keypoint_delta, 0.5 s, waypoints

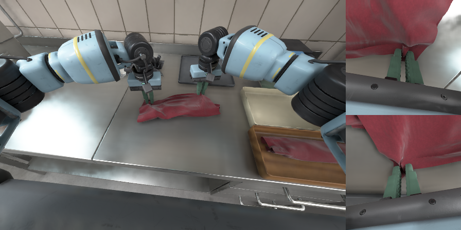R 124 380 423, -1 100 1, -99 -1 -15, 10. L -98 381 370, 0 100 0, -100 0 -6, 9. Base. Head 6 53. Camera 394, 0 79 61, 100 0 0

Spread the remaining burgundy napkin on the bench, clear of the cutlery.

R498501500491500499510500503 L503502502510500499491500497 B500500500 E499500
